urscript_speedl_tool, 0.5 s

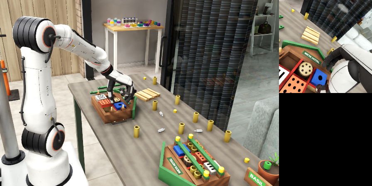R -76 622 1179, 0 100 0, 89 0 45, 60, tips 22 26 177, 34 107 178, 9 107 178, -14 57 94, -30 55 84. Base. Camera 720, 2 44 90, 100 -4 0

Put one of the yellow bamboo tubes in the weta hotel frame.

speedl(in_tool([0.000, 0.000, 0.000, 0.00, 0.00, 0.00]), a=5)
rq_move(91)
set_thumb([-0.001, -0.074, 0.001])
set_index([-0.020, 0.077, 0.000])
set_middle([-0.002, -0.089, -0.112])
set_ring([0.000, 0.000, 0.000])
set_little([0.000, 0.000, 0.000])
set_base([0.000, 0.000, 0.000])
